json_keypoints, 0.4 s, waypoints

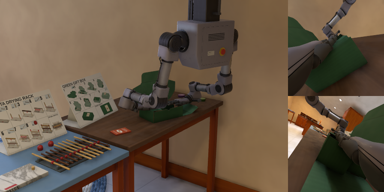R 366 -97 809, -11 57 -81, 14 82 55, 30, tips 56 104 74, 30 143 97, 5 154 102, -20 145 98, -44 121 86. L 387 113 822, 0 -47 -88, 0 88 -47, 29, tips 58 -104 73, 30 -143 97, 5 -153 103, -20 -145 97, -44 -122 85. Base. Camera -1662 1582 1707, 79 -55 -28, -57 -82 0
{"right": {"points": [379.2, -165.1, 907.1, 362.6, -117.2, 795.5, 369.5, -76.4, 823.1], "thumb": [55.9, 103.7, 74.2], "index": [30.3, 143.4, 97.0], "middle": [5.0, 153.6, 102.1], "ring": [-20.1, 144.6, 97.7], "little": [-44.1, 121.5, 85.8]}, "left": {"points": [387.3, 169.7, 928.2, 386.7, 134.8, 810.8, 386.7, 91.4, 834.0], "thumb": [57.7, -103.6, 73.2], "index": [30.3, -143.1, 97.0], "middle": [5.0, -152.6, 102.6], "ring": [-20.2, -145.1, 96.9], "little": [-44.2, -121.8, 85.5]}, "base": [0.0, 0.0, 0.000]}

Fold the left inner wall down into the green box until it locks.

{"right": {"points": [376.4, -166.8, 898.9, 357.7, -118.4, 787.9, 365.2, -77.8, 815.4], "thumb": [56.4, 103.2, 74.9], "index": [30.4, 143.4, 97.0], "middle": [5.0, 153.7, 102.0], "ring": [-20.2, 144.7, 97.6], "little": [-43.2, 119.8, 87.7]}, "left": {"points": [383.3, 162.5, 920.0, 383.5, 127.7, 802.6, 384.0, 84.9, 825.3], "thumb": [54.8, -104.2, 74.6], "index": [30.6, -143.0, 97.2], "middle": [5.0, -153.0, 101.5], "ring": [-20.4, -145.0, 97.1], "little": [-44.1, -122.2, 85.1]}, "base": [0.1, -0.1, 0.000]}
